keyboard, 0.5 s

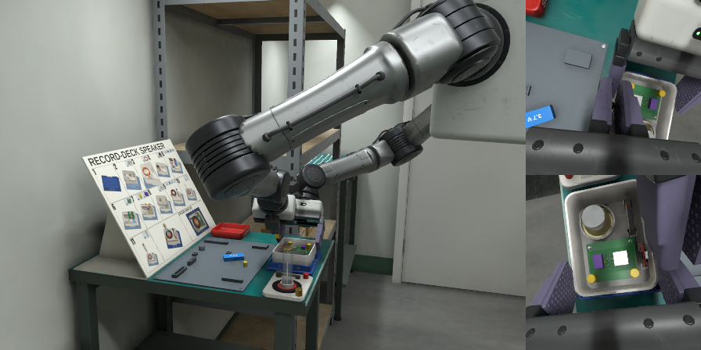R 94 367 1082, -19 74 -65, -96 0 28, 87. L 41 329 1073, 13 74 66, 98 0 -20, 8. Base. Camera 410, 0 18 98, 100 -1 0

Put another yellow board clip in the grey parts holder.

R> x6 L> a45 f44 w24 x8
